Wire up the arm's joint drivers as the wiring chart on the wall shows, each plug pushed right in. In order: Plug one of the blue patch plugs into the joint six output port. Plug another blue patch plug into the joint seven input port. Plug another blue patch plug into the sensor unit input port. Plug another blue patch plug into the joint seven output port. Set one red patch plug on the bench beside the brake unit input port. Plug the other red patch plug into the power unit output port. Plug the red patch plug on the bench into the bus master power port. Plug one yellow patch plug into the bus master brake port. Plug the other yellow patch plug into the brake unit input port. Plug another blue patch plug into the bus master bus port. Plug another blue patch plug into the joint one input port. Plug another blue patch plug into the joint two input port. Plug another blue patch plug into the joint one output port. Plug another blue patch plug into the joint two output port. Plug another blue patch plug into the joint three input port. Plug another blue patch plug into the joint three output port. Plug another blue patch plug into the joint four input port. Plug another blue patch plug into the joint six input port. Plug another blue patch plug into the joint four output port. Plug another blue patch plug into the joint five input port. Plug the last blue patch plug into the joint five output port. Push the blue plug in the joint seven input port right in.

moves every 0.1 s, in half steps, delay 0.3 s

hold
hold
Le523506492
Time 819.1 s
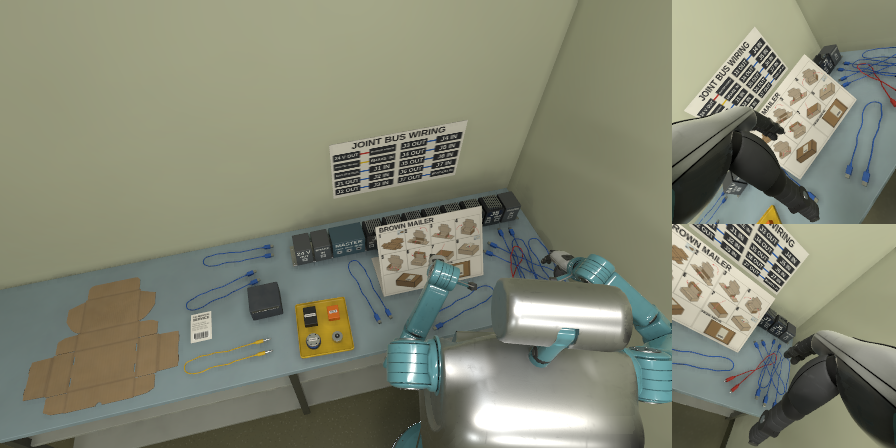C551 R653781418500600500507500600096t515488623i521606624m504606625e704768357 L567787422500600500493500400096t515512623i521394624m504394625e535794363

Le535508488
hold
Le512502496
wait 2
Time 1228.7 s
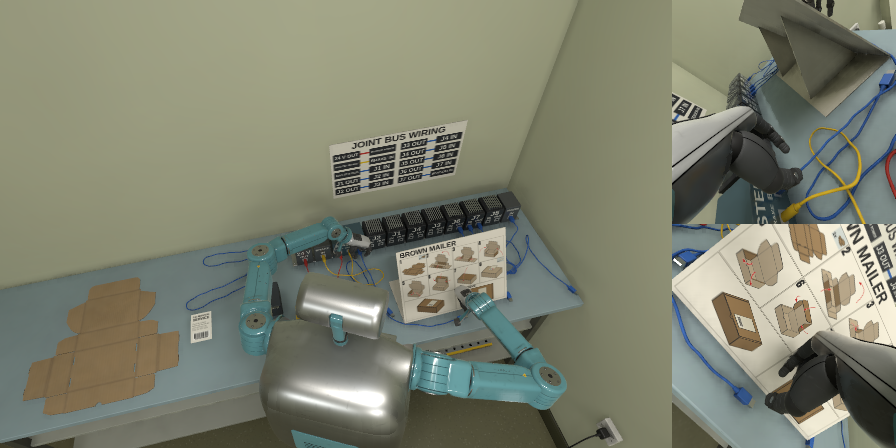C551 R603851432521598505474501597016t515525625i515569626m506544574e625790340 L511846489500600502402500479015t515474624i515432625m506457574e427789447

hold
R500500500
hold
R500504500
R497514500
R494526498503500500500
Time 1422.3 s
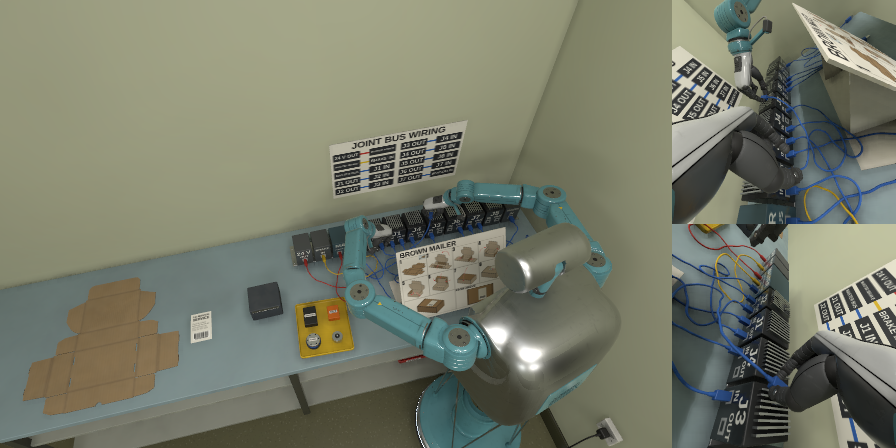C551 R586837527505598521403500523003t515535624i517560625m506545563e674779491 L532829487502600502419503441015t515474624i515432626m506456574e508780403

R526556470498464499500
R518542478500474500500
R510526485500482500500
R505512493t503515495i502484494
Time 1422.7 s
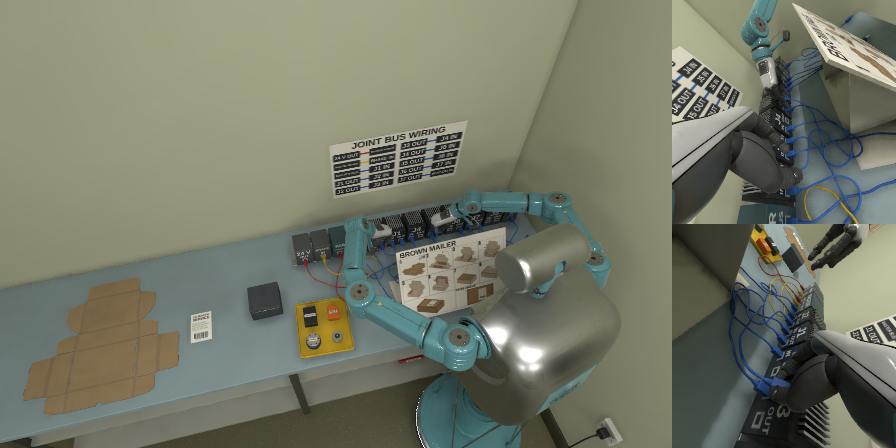C551 R593851519498598522401500490003t515535624i517560625m506545563e682786490 L532829487502600502419503441015t515474624i515432626m506456574e508780403

hold
hold
hold
hold
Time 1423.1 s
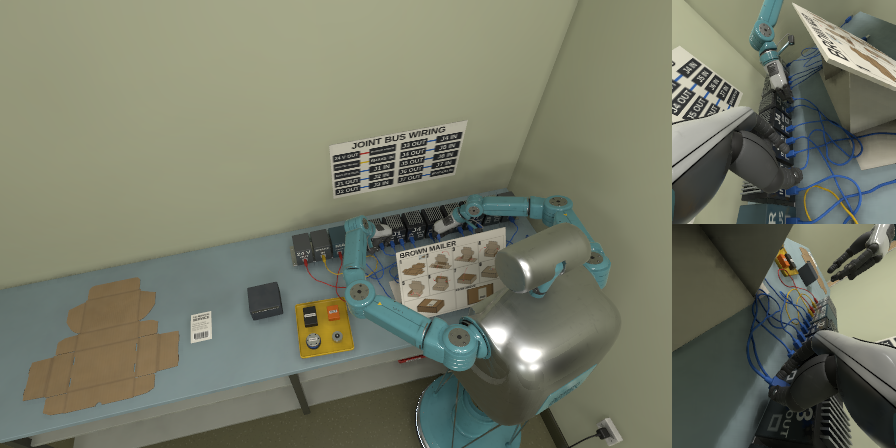C551 R595856516495598522402500479003t516534624i516560625m506545563e684790489 L532829487502600502419503441015t515474624i515432626m506456574e508780403

hold
hold
hold
hold
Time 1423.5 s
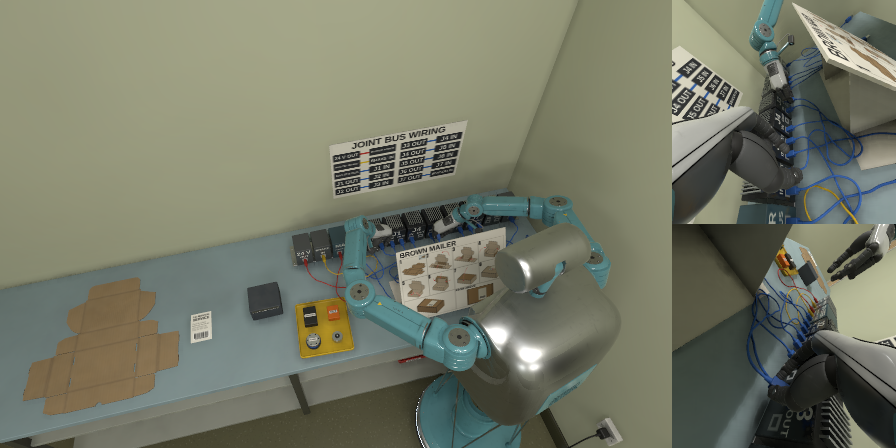C551 R595856516496598521402500479003t517534624i516560625m506545563e684790489 L532829487502600502419503441015t515474624i515432626m506456574e508780403

hold
hold
hold
hold
